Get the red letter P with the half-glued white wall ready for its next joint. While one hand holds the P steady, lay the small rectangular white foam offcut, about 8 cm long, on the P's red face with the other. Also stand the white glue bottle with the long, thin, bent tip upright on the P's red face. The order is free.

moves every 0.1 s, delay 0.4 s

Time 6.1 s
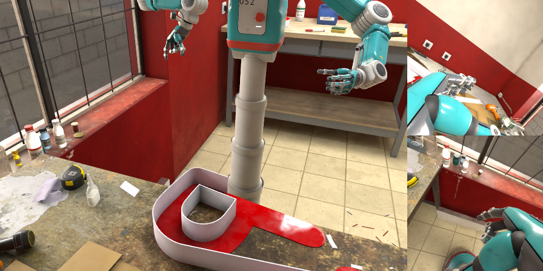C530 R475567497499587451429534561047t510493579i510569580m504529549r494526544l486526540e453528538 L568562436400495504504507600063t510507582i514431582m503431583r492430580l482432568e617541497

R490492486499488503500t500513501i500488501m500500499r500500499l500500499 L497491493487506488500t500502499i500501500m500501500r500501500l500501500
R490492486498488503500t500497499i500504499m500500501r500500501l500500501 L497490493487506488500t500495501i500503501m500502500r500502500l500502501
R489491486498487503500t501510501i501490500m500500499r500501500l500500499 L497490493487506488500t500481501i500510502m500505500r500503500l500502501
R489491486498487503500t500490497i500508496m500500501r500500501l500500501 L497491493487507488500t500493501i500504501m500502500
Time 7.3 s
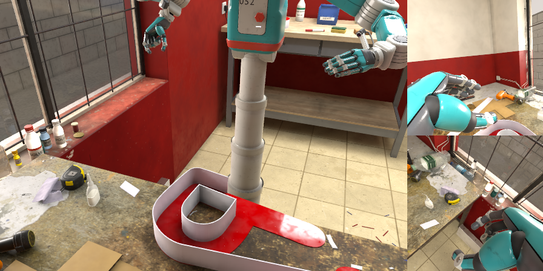C530 R464558480513586450405526519020t511510581i511551580m504529547r494527542l486526538e451522540 L565554426414548517541545579035t510487584i514444584m503441583r492438580l482437571e613534483

R492492489498488503500t500498498i500502499m500500501 L497491494487507488500t500499500m500501500
R492492489499488503500t500507499i500494499m500500499r500500499l500501500 L496491494487506488500t500495500i500502500m500502500r500501500l500501500
R492491489499488503500t500496498i500503498m500501500r500500501l501500500 L496491494487506488500t500498500m500501500r500501500
R492492489498488503500t500501498i500501500m500500499r499500500 L496491494487506488500t500495500i500504500m500501500r500502500l500502500
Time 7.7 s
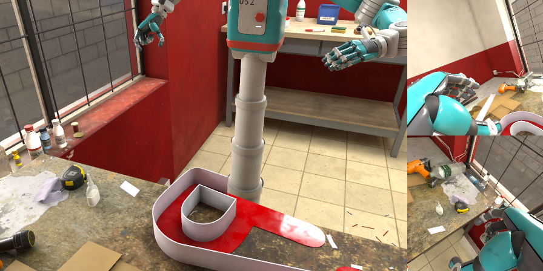C530 R460554475519585451402521499027t510506580i511556579m504529548r494527543l486525538e451520541 L564550422427567513558550564044t510496582i514442583m503442583r492441580l482441572e610531479

R491492488498488503500t501508500i501493499m500500499r500500499l500500499 L496492494487506488500t500499500i500502500m500501500l500502500
R491491488498488503500t500495498i500503498m500500501r500500501l500501500 L496492494487506488500t500495500i500502500m500502500r500503500l500502500
R492491488499488503500t500499498i500501499m500500501r501500500 L497492494487506489500t500499500i500502500m500501500r500501500l500502500
R492492488499488503500t500507499i500494498m500500499r500500499l500500499 L497491495487506489500t500496500i500503500m500501500r500503500
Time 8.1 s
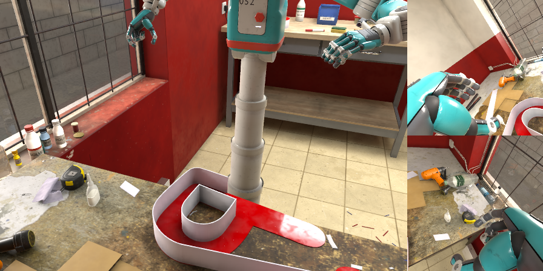C530 R457551469524585454403517482030t510504579i510557577m504529548r494526543l486526539e451519541 L563547418441581506572549549040t510493582i514444583m503443583r492443580l482442572e607528475

R491492488498488503500t499496497i499502497m500499500r499500500l500499500 L496492495487506488500t501487497i500508499m500504499r500503500l500503500
R491492488498487503500t500499499i500501499m500499500r499500500 L496492495487506488500t500495500i500503500m500502500
R492491489499488503500t500493497i500506498m500500501r500500501l500500501 L497492495487506488500t501485496i500508499m500506499r500503500l500503500
R492491489499488503500t499499496i500503499 L497492495487506488500t499507501i500498500m500503500
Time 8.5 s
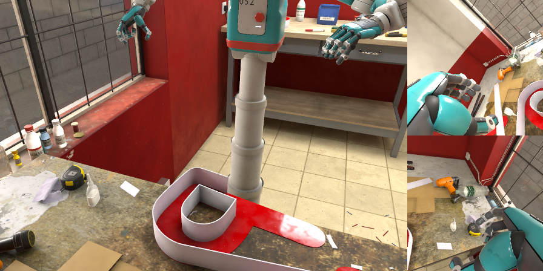C530 R453548464528586457407512464031t511503577i510558576m504529549r494526543l486526539e451518539 L562544414456590494584543533034t510490582i514447583m503444583r492445580l482445572e603524472

R492492488499488503500 L497492495487506488500t499506501i500499500m500504500r500503500l500502500
R492492488498488503500t500502499i500498499 L496492495487506488500i500497501
R492492488498488503500t501508500i501490498m500500499r500500499l500500499 L496493495487506488500t500502501m500500501r500501500l500502500
R492492489499489503500t501501500i500499500m499500500r500501500l501500500 L497493495488506489500t500496500i500501500m500499500r500501500
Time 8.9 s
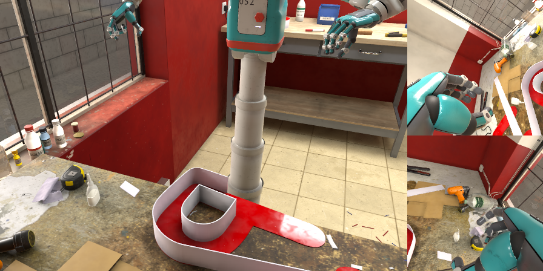C530 R450544458532586460415508448031t510502575i510558574m504528549r493526543l486526539e451518536 L561541410472594480593532518017t511478580i514454582m503449582r492449580l482448572e601521469

R494493491499490503500t500499499m500500501r500500501 L497493495489506490500t501487497i500506499m500502499r500502500l500502500
R495494493499492502500m500500501r500500501 L498494497491505492500t500495499i500503499m500502499
R497496495499494502500 L499496499493503494500t500503500i500500501m500502500
R499497498499496501500i500501500 L500498501495502496500i500498501
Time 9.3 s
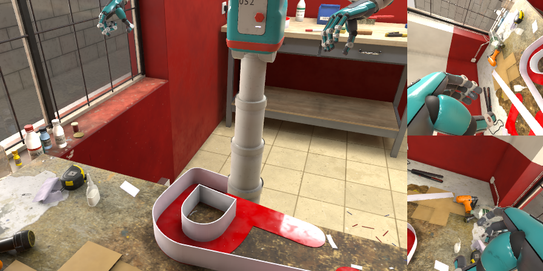C530 R446541452535587465425503434026t510506573i511554572m504529549r493526543l486526539e452517532 L560538407486592464598517504025t510486582i514451583m503451583r492451580l482450572e598518468

L500499502
hold
hold
hold
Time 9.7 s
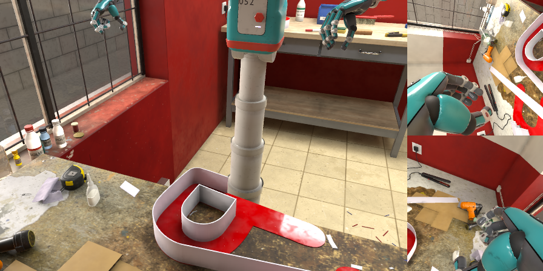C530 R444540449536587467432501426030t510504572i510558573m504529549r494527544l486526539e453516527 L559536404493589455600507497016t510480581i514454582m503452582r492453580l482451572e596516466

hold
hold
R502499503 L501499505
R502499504
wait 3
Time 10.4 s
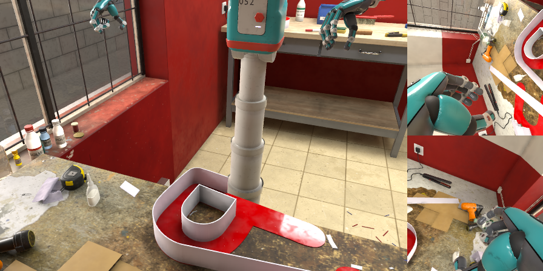C530 R444539449537587467433500425030t510503572i510558573m504529549r494527544l486526539e454516527 L559536404494588453600505496022t510485582i514453583m503453582r492453580l482451572e596516466

R501500501 L500500502
R501502502 L500502503
R501505502e501505496 L500505503e496506498
R501509502e501510495 L501509503e496511498
R501511502e501514495 L501512502e495514498
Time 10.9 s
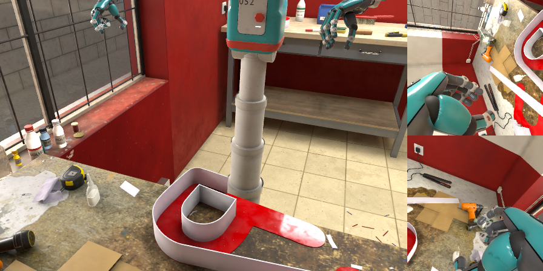C530 R444539449537587467433500425030t510503572i510558573m504529549r494527544l486526539e453516528 L559536405494588453600505496022t510485582i514453583m503453582r492453580l482451572e596516467

R501514502e501517495 L500515502e495516497
R501518502e501520495 L500518503e496519497
R501522502e501521496 L500521503e497520498
R501523502e501521496 L500523502e497519498
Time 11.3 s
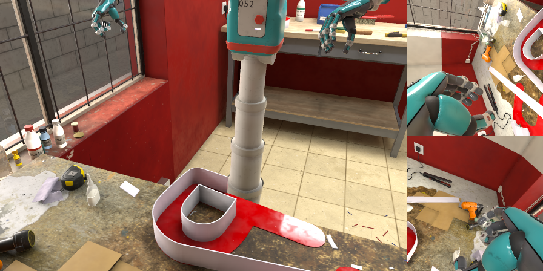C530 R444542449537587468433500425030t510503572i510558573m504529549r494527544l486526539e453519527 L559538405494588453600505496022t510485582i514453583m503453582r492453580l482451572e596519467

R501520502e501520496 L501521502e497519498
R501518502e501519495 L501517503e497519497
R501517502e501519495 L501517503e497519497
R501518502e501520495 L500518502e496519497
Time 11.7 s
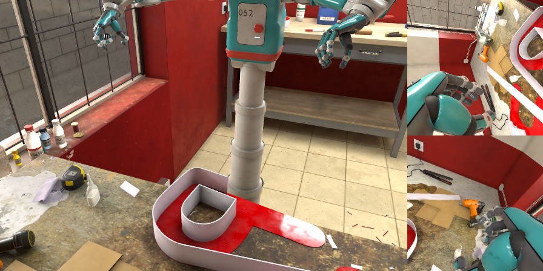C530 R444550449537587468433500425030t510503572i510558573m504529549r494527544l486526539e453526527 L559546405494588453600505496022t510485582i514453583m503453582r492453580l482451572e597526467

R501519501e501521495 L500519502e496519497
R501519501e501520495 L500518502e497519498
R501519502e501521496 L501519503e497520497
R501517502e501519496 L501517503e497518497
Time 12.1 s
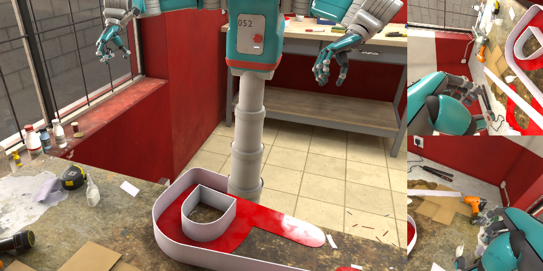C530 R444558449537587467433500425030t510503572i510558573m504529549r494527544l486526539e453535528 L559555405494588453600505496022t510485582i514453583m503453582r492453580l482451572e597535467

R501515502501500500500e501517496 L500515502e496516497
R501516502e500518496 L500516502e496517497
R501519502e500521496 L500520502e497520497
R501522501e500523497 L500522502e497522498
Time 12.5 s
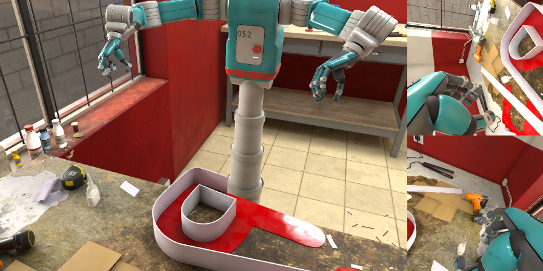C530 R444566449537587467433500425030t510503572i510558573m504529549r494527544l486526539e453543527 L559563405494588453600505496022t510485582i514453583m503453582r492453580l482451572e597543466

R501521501e500523496 L500521503e497522497
R501521502e500523497 L501522503e497522498
R501518502e500520497 L501518502e497519497
R501519502e500521497 L500518502e496520497
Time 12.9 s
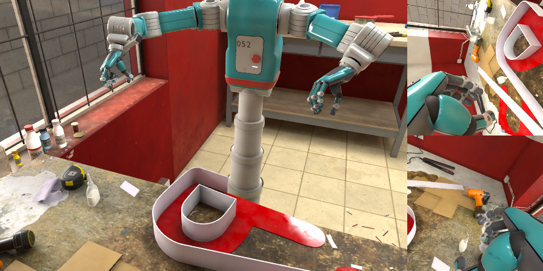C530 R444574449537588468433501425030t510503572i510558573m504529549r494527544l486526539e452551527 L559571405494588453600505496022t510485582i514453583m503453582r492453580l482451572e598551466

R500518501e500521496 L500518502e496520497
R500519501e500520496 L500519502e497519497
R501519501e500520497 L501519502e497519497
R501518502e500520497 L501518502e497519497
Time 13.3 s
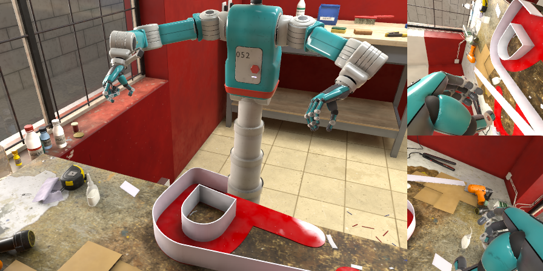C530 R444583449537588468433501425030t510503572i510558573m504529549r494527544l486526539e452560527 L559580405494588453600505496022t510485582i514453583m503453582r492453580l482451572e598560466

R501518502e500520497 L500518502e497519497
R501518502e500520497 L500519502e497520497
R501517502e500520497 L500517502e497519497
R501518501e500520497 L500518502e497518497
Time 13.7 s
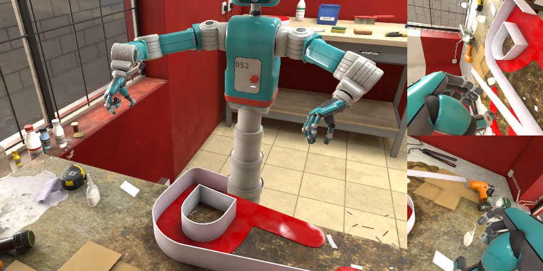C530 R444591449537587468433501425030t510503572i510558573m504529549r494527544l486526539e452569527 L559588405494588453600505496022t510485582i514453583m503453582r492453580l482451572e598568466

R500517501e500519496 L501517502e498518497
R500517501e499520497 L501517502e498519497
R501521502e499523497 L500521502501500500500e498523497
R501523502e499525497 L500523502e497525497
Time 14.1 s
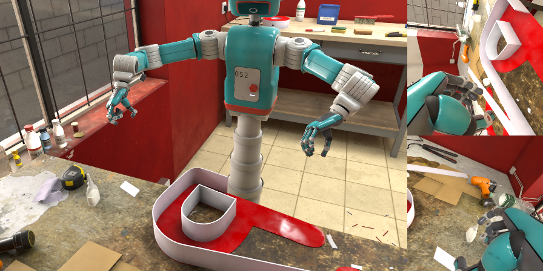C530 R444599449537587468433501425030t510503572i510558573m504529549r494527544l486526539e451577527 L559596405494588453600505496022t510485582i514453583m503453582r492453580l482451572e599577466

R501522501e499525497 L500522502500500500500e498524497
R501522501e499525497 L500522502e499524498
R501523502e499525497 L500523502e498525497
R501523502e499525497 L501523502e498525497
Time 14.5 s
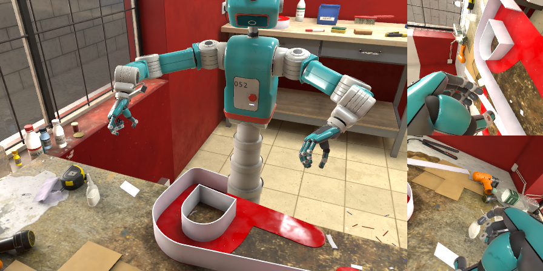C530 R444607449537588468433501425030t510503572i510558573m504529549r494527544l486526539e451586527 L559604405494588454600505496022t510485582i514453583m503453582r492453580l482451572e599585465

R500521501e499524497 L501521502e498524497
R500523501e499525497 L500522502e498524497
R501522501e499525497 L500522502e498524497
R501521502e499525497 L500522502e498524497
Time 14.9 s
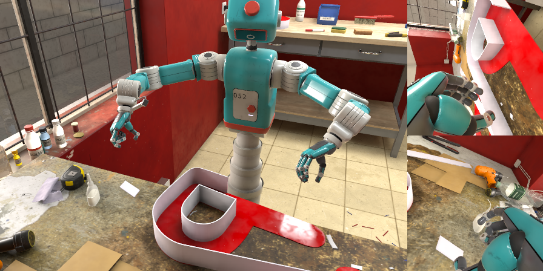C530 R444617449537587468433501425030t510503572i510558573m504529549r494527544l486526539e450596527 L559614405494588454600505496022t510485582i514453583m503453582r492453580l482451572e600595465

R501520502e499524497 L501521502e498523497
R501520502e499523497 L501519501e498522497
R501517501e499522496 L500517501e498521496
R500513501e499520496 L500513502e498519496
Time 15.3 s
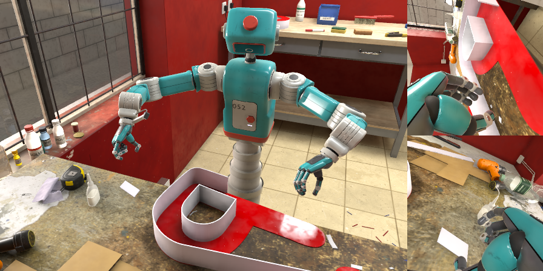C530 R444627449537588468433501425030t510503572i510558573m504529549r494527544l486526539e449606527 L559624405494588454600505496022t510485582i514453583m503453582r492453580l482451572e601606464

R501509501e500515496 L500509502e498514497
R501506502e500509497 L500506502e497509498
R501503502499500500500e501506497
Re501503497
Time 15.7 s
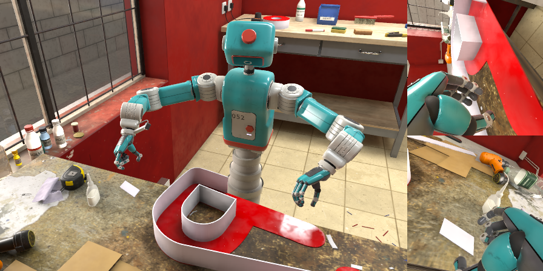C530 R444636449537588468433501425030t510503572i510558573m504529549r494527544l486526539e449616527 L559632405494588454600505496022t510485582i514453583m503453582r492453580l482451572e601615464

hold
hold
hold
R501507490 L501508497
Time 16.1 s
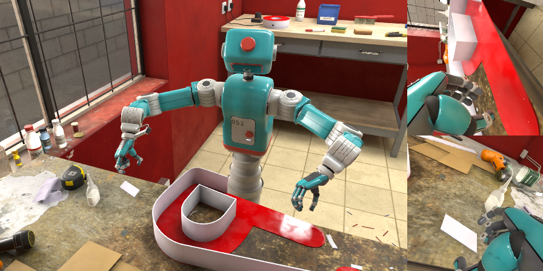C530 R444638449537587468433500425030t510503572i510558573m504529549r494527544l486526539e448620527 L559635405494588454600505496022t510485582i514453583m503453582r492453580l482451572e602619463

R502514480 L501516492499500500500
R503517477500500501500 L500520488
R502517481 L501520488
R501517489 L501516491
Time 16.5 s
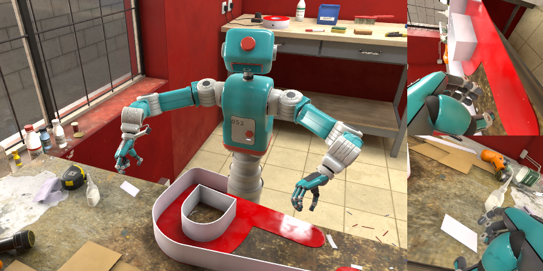C530 R444638449537587468433500425030t510503572i510558573m504529549r494527544l486526539e448620527 L559635405494588454600505496022t510485582i514453583m503453582r492453580l482451572e601619463

R501515497 L500512494
R501509501 L500506497
L500502500
hold
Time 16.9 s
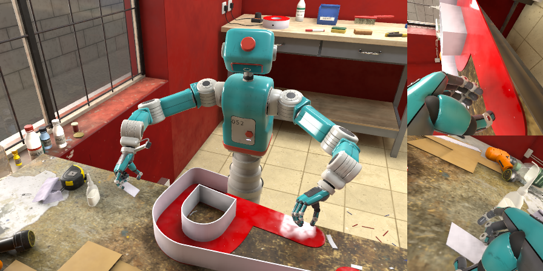C530 R445646440536588468433500425030t510503572i510558573m504529549r494527544l486526539e451623519 L559644399494588453600505496022t510485582i514453583m503453582r492453580l482451572e598621462

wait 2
R501501501 L500501502
hold
R501502502 L500502502
hold
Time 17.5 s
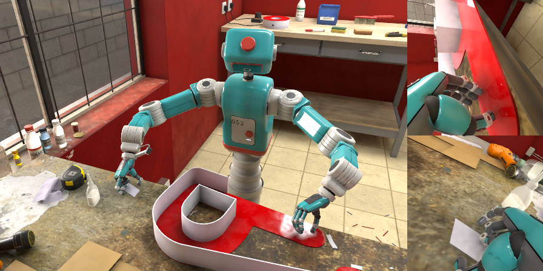C530 R445649439536588468433500425030t510503572i510558573m504529549r494527544l486526539e452625518 L559646398494588453600505496022t510485582i514453583m503453582r492453580l482451572e596622461

R500502501 L500502502
L500502502
hold
R501501501i499501500
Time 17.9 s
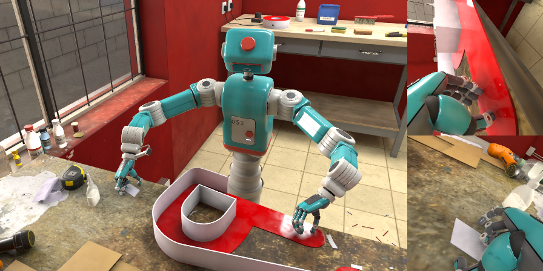C530 R445650439536588468433500425030t510504572i510558573m504529549r494527544l486526539e452625518 L559647398494588453600505496022t510485582i514453583m503453582r492453580l482451572e596623461

Rt498500500 Lt500501501i501499500
Rt499505500i500495500
R501502501 Li502499500
Lt501501500
R501501501t499504500i500495500 L500501501
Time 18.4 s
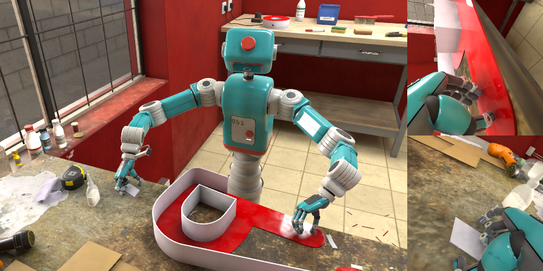C530 R445650439536588468433500425030t511503572i510558573m504529549r494527544l486526539e452625518 L559647398493588453600505496022t510485582i513453583m503453582r492453580l482451572e595623461

Rt499504500i500495500 Lt502501500
Rt499504500i500495500
Rt499504500i500495500 L501501502
Ri500495500 Lt501501500
Rt499503500i500496500
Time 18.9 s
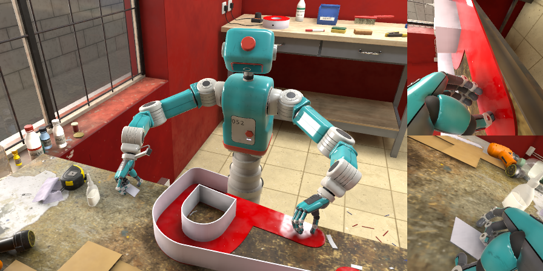C530 R445650439536588468433500425025t511506572i511554573m504529549r494527544l486526539e452625518 L559647398494588453600505496022t509485582i514453582m503453582r492453580l482451572e595623461

Rt499498500i501496500
Rt499500500i500499500 Lt501501500
R501501501t499504500i500496499m500500498r500500499l500500499
Rt499506500i500496499r500500498l500500498
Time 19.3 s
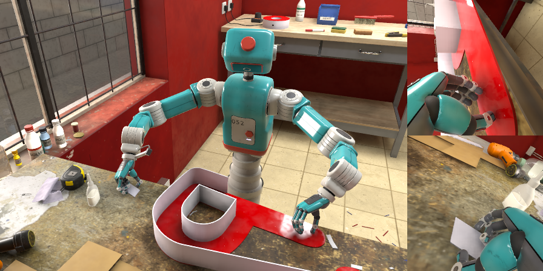C530 R445650439536588468433500425019t511510572i511547572m504529549r494527544l486526539e452625518 L559647398493588453600505496023t510485582i514453583m503453582r492453580l482451572e596623461

Rt500507500i501495499m500500498
Rm500500498r500500498
Rm500500498r500500498l500500498 Li500500501
Rt499506499m500500498
